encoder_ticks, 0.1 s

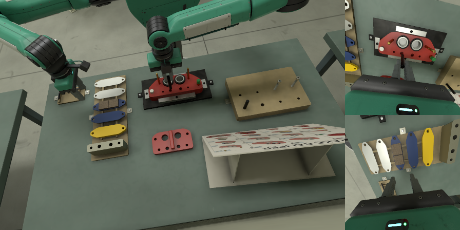R joints 125 85 -120 128 -85 93 -41, 408 -419 953, 0 0 -100, 99 -12 0, 41. L joints 101 8 -97 106 -81 82 -90, 440 -86 936, 0 0 -100, 12 99 0, 11. Torso joints 563. Base. Camera 918 -126 1541, -46 2 -89, 25 96 -11
3475,3020,687,3502,1085,3104,1578,41,3194,2134,946,3255,1121,2979,1030,11,563,0,0,2048

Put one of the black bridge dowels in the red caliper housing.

3475,3020,687,3502,1085,3104,1578,41,3189,2128,943,3253,1115,2973,1033,0,563,0,0,2048
